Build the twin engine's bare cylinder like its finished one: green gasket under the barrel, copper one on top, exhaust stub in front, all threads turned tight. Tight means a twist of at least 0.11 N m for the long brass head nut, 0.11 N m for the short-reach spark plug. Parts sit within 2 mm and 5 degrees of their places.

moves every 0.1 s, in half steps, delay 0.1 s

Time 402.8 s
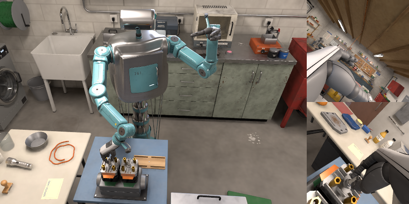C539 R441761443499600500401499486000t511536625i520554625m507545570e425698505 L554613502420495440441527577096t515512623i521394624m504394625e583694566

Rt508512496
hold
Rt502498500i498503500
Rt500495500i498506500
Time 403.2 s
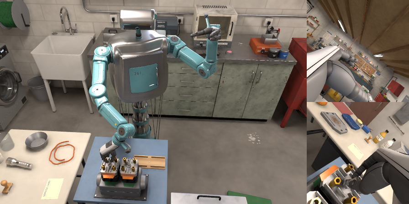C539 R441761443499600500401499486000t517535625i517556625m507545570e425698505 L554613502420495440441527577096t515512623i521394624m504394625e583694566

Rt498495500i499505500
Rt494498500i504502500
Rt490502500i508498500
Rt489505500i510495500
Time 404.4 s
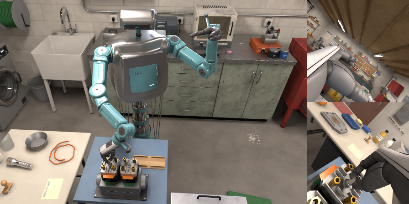C539 R441761443499600500401499486000t507538625i523553626m507545570e425698505 L554613502420495440441527577096t515512623i521394624m504394625e583694566

R500502500t511509497i497492496
Ri497491496
Rt510511497i497491496
Rt509512496
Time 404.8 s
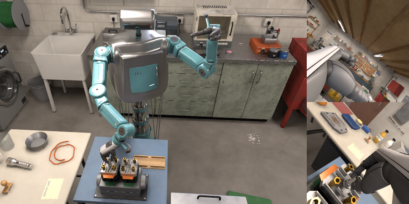C539 R441761443499600500401499486000t511536625i519555626m507545570e425698505 L554613502420495440441527577096t515512623i521394624m504394625e583694566

hold
Rt504499500i499501500
Rt503496500i499504500
Rt502496500i499504500
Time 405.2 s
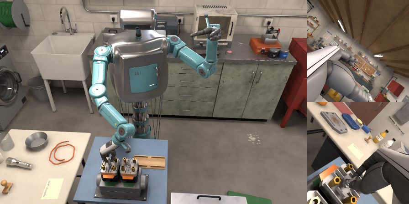C539 R441761443499600500401499486003t515534625i516558626m507545570e425698505 L554613502420495440441527577096t515512623i521394624m504394625e583694566

Rt498497499i503503499
Rt492500500i507500500
Rt489504500i510497500
Rt490506500i509495500
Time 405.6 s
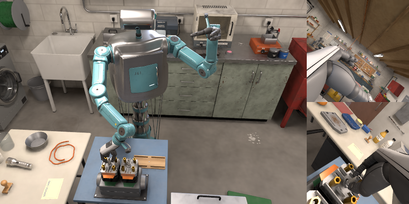C539 R441761443499600500401499486007t511531625i521560626m507545570e425698505 L554613502420495440441527577096t515512623i521394624m504394625e583694566

Rt497507499i503494499
Rt504509499i497491498
Rt509511498i494488497
Rt511507499i496492498
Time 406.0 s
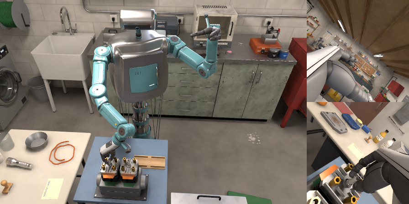C539 R441761443499600500401499486000t506539624i525552625m507545570e425698505 L554613502420495440441527577096t515512623i521394624m504394625e583694566

hold
Ri497493497
Rt510508498
Rt510509497i496492496
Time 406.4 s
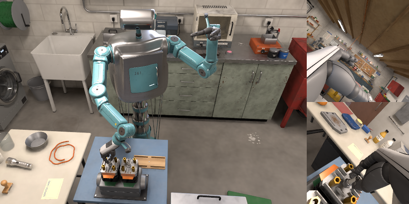C539 R441761443499600500401499486000t508538625i523553626m507545570e425698505 L554613502420495440441527577096t515512623i521394624m504394625e583694566

hold
Rt510510496i497491496
Rt509512496i498490496
Rt509512496
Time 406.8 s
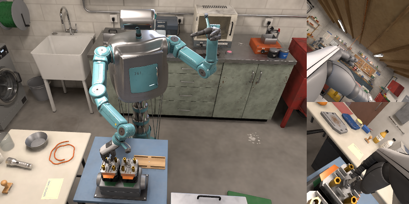C539 R441761443499600500401499486000t512535625i518555626m507545570e425698505 L554613502420495440441527577096t515512623i521394624m504394625e583694566

Rt504500500i499501500
Rt502498500i499503500
Rt501496500i499505500
Rt498497500i501503500
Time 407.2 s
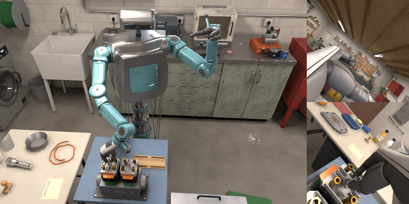C539 R441761443499600500401499486004t516533625i516559626m507545570e425698505 L554613502420495440441527577096t515512623i521394624m504394625e583694566

Rt494499500i506501500
Rt490502500i509498500
Rt490505500i510495500
Rt494506499i505494499
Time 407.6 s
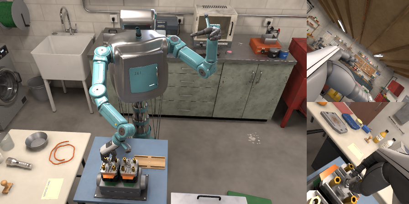C539 R441761443499600500401499486005t508532625i523559626m507545570e425698505 L554613502420495440441527577096t515512623i521394624m504394625e583694566

Rt501508499i499492498
Rt507510498i495490497
Rt509511498i495489497
Rt510507499i497494498
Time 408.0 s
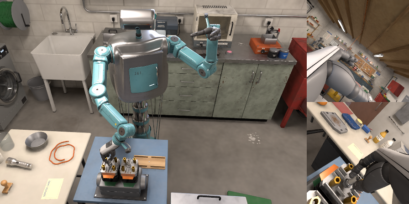C539 R441761443499600500401499486000t507539624i524552625m507545570e425698505 L554613502420495440441527577096t515512623i521394624m504394625e583694566

Ri497494498
Rt510507498i497494497
Rt510508498i497493497
Rt510509497i497492496
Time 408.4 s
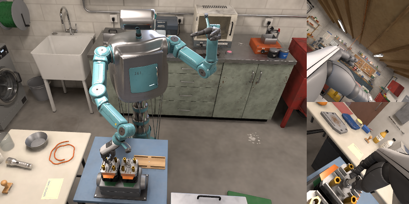C539 R441761443499600500401499486000t509537625i522553626m507545570e425698505 L554613502420495440441527577096t515512623i521394624m504394625e583694566

Rt510510496i497492496
Rt510511496i497491496
hold
hold
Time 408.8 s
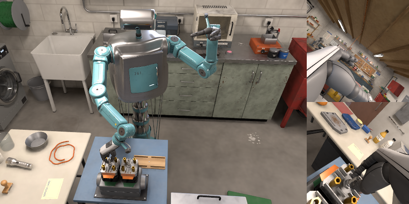C539 R441761443499600500401499486000t514535625i518555625m507545570e425698505 L554613502420495440441527577096t515512623i521394624m504394625e583694566

Rt502499499i499502500
Rt500496499i498505500
Rt499496500i500505500
Rt495497500i503503500
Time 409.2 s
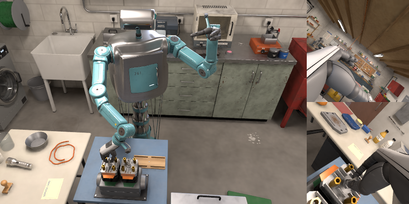C539 R441761443499600500401499486005t517533624i516559625m507545570e425698505 L554613502420495440441527577096t515512623i521394624m504394625e583694566

Rt491501500i508500500
Rt489504500i510496500
Rt492506500i508494500
Rt498507500i502493499
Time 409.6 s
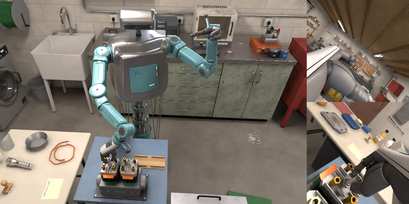C539 R441761443499600500401499486004t506533624i526558626m507545570e425698505 L554613502420495440441527577096t515512623i521394624m504394625e583694566

Rt505510499i496490498
Rt509511498i494489497
Rt510507499i496493498
Rt510506499
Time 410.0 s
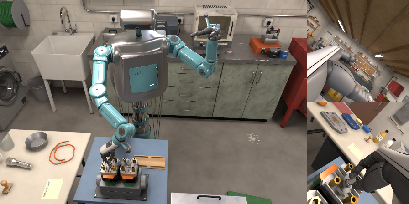C539 R441761443499600500401499486000t507539624i524552625m507545570e425698505 L554613502420495440441527577096t515512623i521394624m504394625e583694566

Ri497494497
Rt510508498i497493497
Rt510509497i497492496
Ri497491496
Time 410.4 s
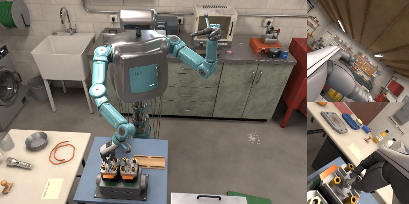C539 R441761443499600500401499486000t509537625i522554626m507545570e425698505 L554613502420495440441527577096t515512623i521394624m504394625e583694566

Rt510510496i497491496
Rt510511496
hold
Rt504500500i498501500
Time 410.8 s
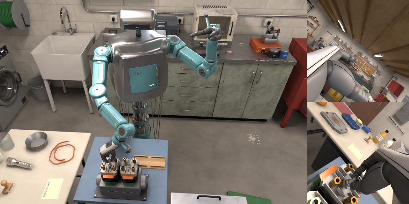C539 R441761443499600500401499486000t513535624i518556626m507545570e425698505 L554613502420495440441527577096t515512623i521394624m504394625e583694566

Rt503497500i498504500
Rt502496500i498505500
Rt499497500i502503500
Rt493499500i507501500
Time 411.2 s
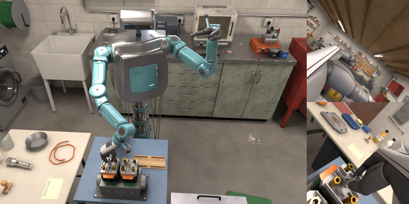C539 R441761443499600500401499486006t516532625i516560626m507545570e425698505 L554613502420495440441527577096t515512623i521394624m504394625e583694566

Rt489503500i510497500
Rt490506500i509495500
Rt495507499i504494499
Rt503509499i498491498
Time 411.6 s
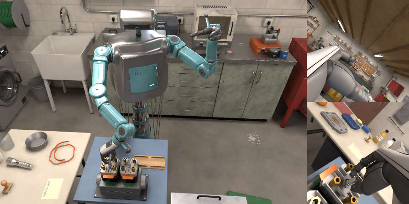C539 R441761443499600500401499486002t505535625i527557626m507545570e425698505 L554613502420495440441527577096t515512623i521394624m504394625e583694566

Rt509510498i495489497
Rt509510498i495489497
Rt510506499i497494498
Ri497494497
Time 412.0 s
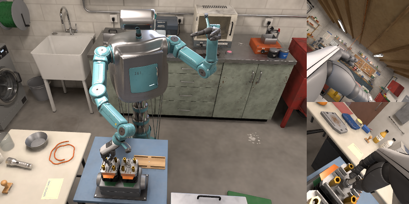C539 R441761443499600500401499486000t507539624i524552626m507545570e425698505 L554613502420495440441527577096t515512623i521394624m504394625e583694566

Rt510507498i497493497
R500502500t510508498i496493497
Rt510509497
Rt510510496i497491496
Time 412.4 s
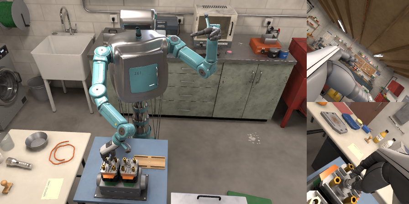C539 R441761443499600500401499486000t509536625i521554626m507545570e425698505 L554613502420495440441527577096t515512623i521394624m504394625e583694566

Rt510511496
Rt509512496i499490496
hold
Rt502498500i498503500
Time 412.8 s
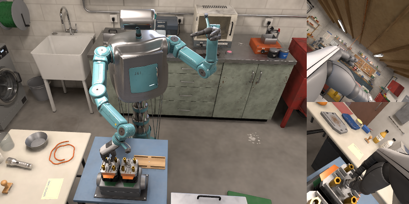C539 R441761443499600500401499486000t514535625i517556626m507545570e425698505 L554613502420495440441527577096t515512623i521394624m504394625e583694566

Rt501495500i498505500
Rt500496500i500505500
Rt495498500i504502500
Rt491502500i509499500
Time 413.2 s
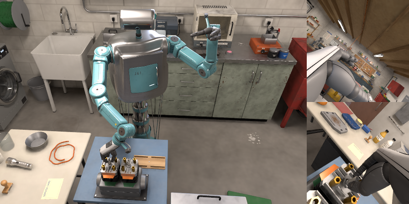C539 R441761443499600500401499486007t515531625i516561626m507545570e425698505 L554613502420495440441527577096t515512623i521394624m504394625e583694566

Rt489505500i510495500
Rt493506500i507494500
Rt500508500i501493499
Rt507510498i496490497
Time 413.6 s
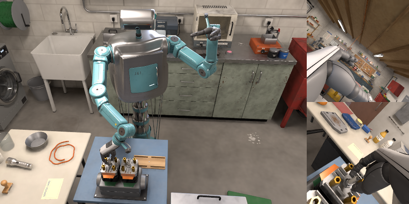C539 R441761443499600500401499486000t504536625i527556626m507545570e425698505 L554613502420495440441527577096t515512623i521394624m504394625e583694566

Rt509511498i494488496
Rt510506499i496493498
hold
Rt510507498i497494497
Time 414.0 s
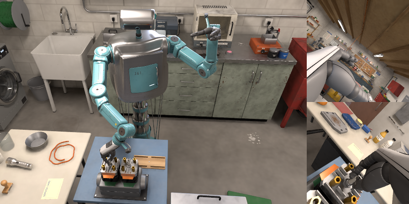C539 R441761443499600500401499486000t507538625i523552626m507545570e425698505 L554613502420495440441527577096t515512623i521394624m504394625e583694566

Rt510508497
Rt510509497i496492496
hold
Rt509511496i497491496
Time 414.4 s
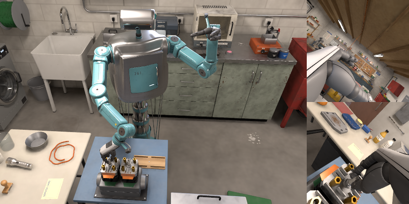C539 R441761443499600500401499486000t510536625i520554626m507545570e425698505 L554613502420495440441527577096t515512623i521394624m504394625e583694566

Rt509512496
hold
Rt502499500i499502500
Rt500496500i499505500
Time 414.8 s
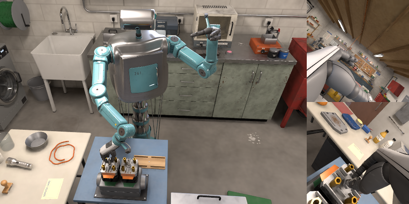C539 R441761443499600500401499486000t517535625i517556626m507545570e425698505 L554613502420495440441527577096t515512623i521394624m504394625e583694566

Rt499495500i499505500
Rt496497500i503503500
Rt491500499i507500500
Rt489504499i510496500
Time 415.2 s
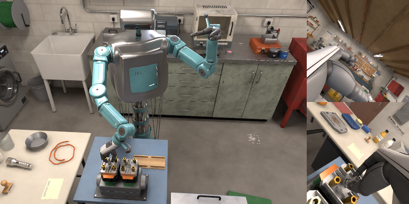C539 R441761443499600500401499486007t514531625i518561626m507545570e425698505 L554613502420495440441527577096t515512623i521394624m504394625e583694566

Rt490505500i508495500
Rt497507500i503494499
Rt504509499i497491498
Rt509511498i494489497
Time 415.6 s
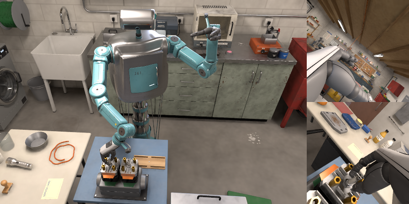C539 R441761443499600500401499486000t505537624i526555625m507545570e425698505 L554613502420495440441527577096t515512623i521394624m504394625e583694566

Rt511507499i496492498
Ri497494498
hold
Rt510508498i497493497
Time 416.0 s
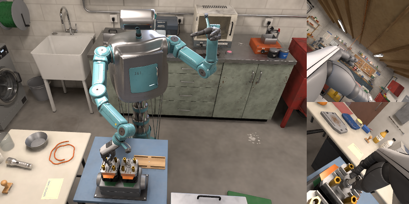C539 R441761443499600500401499486000t508538625i523553626m507545570e425698505 L554613502420495440441527577096t515512623i521394624m504394625e583694566

Rt510509497i497492496
Ri497491496
Rt510510496i497490496
hold
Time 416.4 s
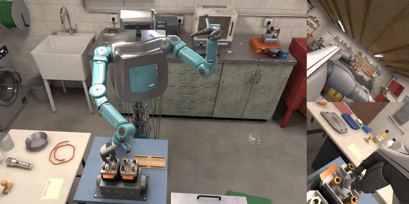C539 R441761443499600500401499486000t510536625i520555626m507545570e425698505 L554613502420495440441527577096t515512623i521394624m504394625e583694566

Rt508512496
Rt503500500i498501500
Rt502498500i499504500
Rt501496500i499505500
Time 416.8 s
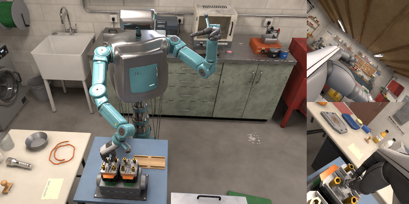C539 R441761443499600500401499486002t515534625i516557626m507545570e425698505 L554613502420495440441527577096t515512623i521394624m504394625e583694566

Rt499497500i501503500
Rt494499500i505501500
Rt490502500i509498500
Rt489505500i510495500
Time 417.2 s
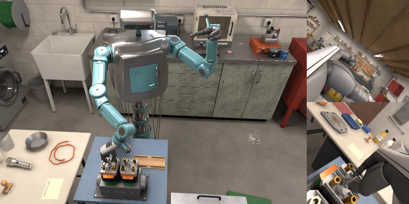C539 R441761443499600500401499486007t512531625i519561626m507545570e425698505 L554613502420495440441527577096t515512623i521394624m504394625e583694566

Rt494506499i506494499
Rt502508499i500492498
Rt508510498i495489497
Rt509511498i494489497
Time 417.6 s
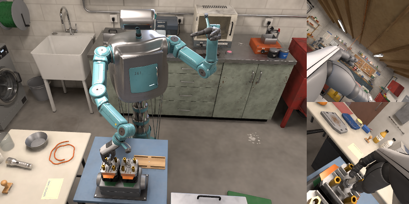C539 R441761443499600500401499486000t506538624i526553625m507545570e425698505 L554613502420495440441527577096t515512623i521394624m504394625e583694566

Rt509507499i496494498
hold
Rt510507499
hold
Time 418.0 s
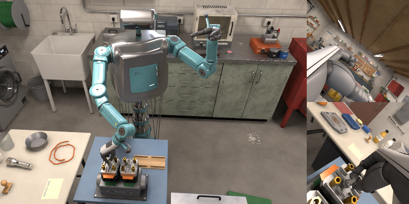C539 R441761443499600500401499486000t507538624i523553625m507545570e425698505 L554613502420495440441527577096t515512623i521394624m504394625e583694566

Rt510508498i498493497
hold
Ri497493497
Rt509509497
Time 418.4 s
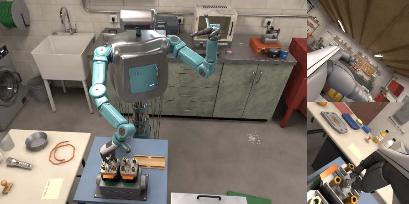C539 R441761443499600500401499486000t509537625i522554626m507545570e425698505 L554613502420495440441527577096t515512623i521394624m504394625e583694566

hold
Rt500499500i501502500
Rt498497500i503505500
R500502502t497497500
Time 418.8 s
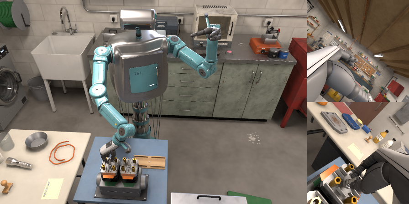C539 R441761443499600500401499486001t511535625i521556626m507545570e425698505 L554613502420495440441527577096t515512623i521394624m504394625e583694566

Rt496499500i503502500
Rt496501500i504499500
Rt495503500i504497500
Rt497504500i502496500
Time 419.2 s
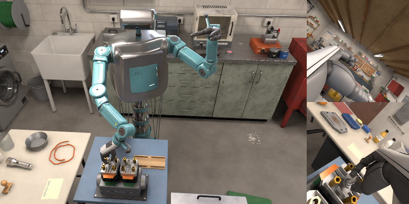C539 R441762443499600500401499486003t506533625i526558626m507545570e425698506 L554613502420495440441527577096t515512623i521394624m504394625e583694566

Rt501506499i499495499
Rt507509499i496491498
Rt510511498i495489497
Rt510506499i496493498
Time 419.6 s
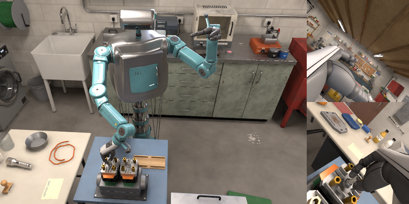C539 R441762444499600500401499486000t506539625i525552625m507545570e425698506 L554613502420495440441527577096t515512623i521394624m504394625e583694566

hold
hold
hold
Ri498494498
hold
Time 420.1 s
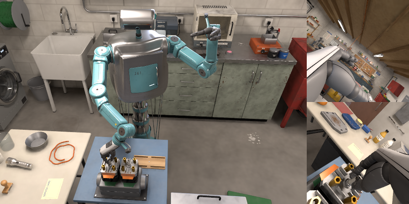C539 R441761443499600500401499486000t508537625i523553626m507545570e425698505 L554613502420495440441527577096t515512623i521394624m504394625e583694566

Rt508508498
hold
hold
Rt505510497i498491496
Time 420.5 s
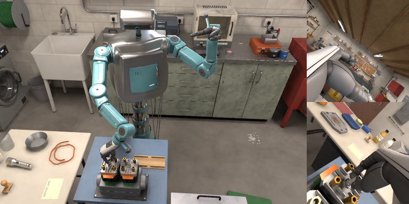C539 R441761443499600500401499486000t509537625i523553626m507545570e425698505 L554613502420495440441527577096t515512623i521394624m504394625e583694566

Rt501505499i501496498
Rt496500499i503502499
Rt496498500i504504500
Rt499497500i501505500
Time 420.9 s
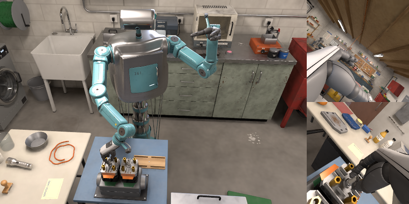C539 R441762443499600500401499486000t506536624i525555625m507545570e425698506 L554613502420495440441527577096t515512623i521394624m504394625e583694566

Rt503495500i496505500
Rt508495500i492505500
Rt508496500i492503500
Rt499501500i501500500m500500501
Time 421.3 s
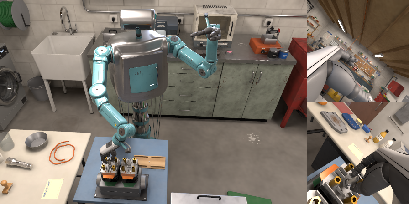C539 R441762443499600500401499486007t513531625i519561625m507545570e425698506 L554613502420495440441527577096t515512623i521394624m504394625e583694566

Rt502500500i497501500m500499504
hold
Rt504504500i496499500
Rt502506500i499496500
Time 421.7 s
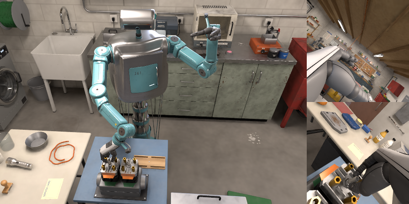C539 R441761443499600500401499486006t514532625i516561625m507544574e425698505 L554613502420495440441527577096t515512623i521394624m504394625e583694566

Rt501506500i500495500
Rt500501500i500495500
Rt500504499i500497499
Rt501508497i501494497m500500499
Rt502512496i502491496m500500497
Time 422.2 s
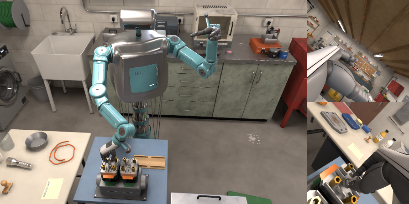C539 R441761443499600500401499486002t515535625i516558626m507544574e425698505 L554613502420495440441527577096t515512623i521394624m504394625e583694566

Rt502512496i502490497
Rt501511496m500500497
Ri501490497m500500497
Rm500500497
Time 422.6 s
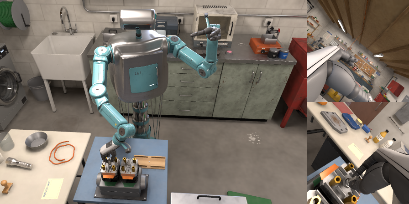C539 R441762443499600500401499486000t515536624i516557625m507544569e425698506 L554613502420495440441527577096t515512623i521394624m504394625e583694566

Rm500500497
hold
Rm500500497
hold
Rm500500497
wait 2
